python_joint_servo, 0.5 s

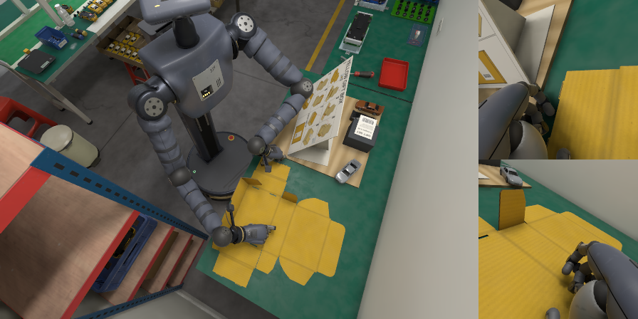R joints 22 15 3 75 62 -72 -45, 583 -205 809, 1 38 -92, 76 59 26, 30, tips 16 16 107, 16 78 107, 6 43 75, -10 40 66, -22 39 59. L joints 60 15 -96 100 45 -108 150, 418 45 800, -6 -12 -99, -46 -88 14, 30, tips 16 -16 107, 16 -78 107, 6 -43 74, -10 -40 66, -22 -40 60. Torso joints 721. Base. Camera 648 -331 1815, -32 26 -91, 72 70 -6
right.servo_j([0.380, 0.264, 0.054, 1.306, 1.074, -1.265, -0.792])
right.gripper.move(0.030)
right.move_thumb(0.016, 0.016, 0.107)
right.move_index(0.016, 0.078, 0.107)
right.move_middle(0.006, 0.043, 0.075)
right.move_ring(-0.010, 0.040, 0.066)
right.move_little(-0.022, 0.039, 0.059)
left.servo_j([1.044, 0.254, -1.675, 1.745, 0.780, -1.892, 2.620])
left.gripper.move(0.030)
left.move_thumb(0.016, -0.016, 0.107)
left.move_index(0.016, -0.078, 0.107)
left.move_middle(0.006, -0.043, 0.074)
left.move_ring(-0.010, -0.040, 0.066)
left.move_little(-0.022, -0.040, 0.060)
torso.move(0.721)
base.move(0.000, 0.000, 0.000)

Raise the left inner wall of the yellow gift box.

right.servo_j([0.376, 0.258, 0.061, 1.269, 1.091, -1.251, -0.833])
right.gripper.move(0.031)
right.move_thumb(0.012, 0.013, 0.106)
right.move_index(0.015, 0.078, 0.107)
right.move_little(-0.021, 0.039, 0.060)
left.servo_j([1.058, 0.227, -1.650, 1.729, 0.799, -1.916, 2.607])
left.move_thumb(0.016, -0.015, 0.107)
left.move_index(0.016, -0.078, 0.108)
left.move_middle(0.006, -0.043, 0.075)
left.move_ring(-0.010, -0.040, 0.067)
left.move_little(-0.021, -0.040, 0.060)
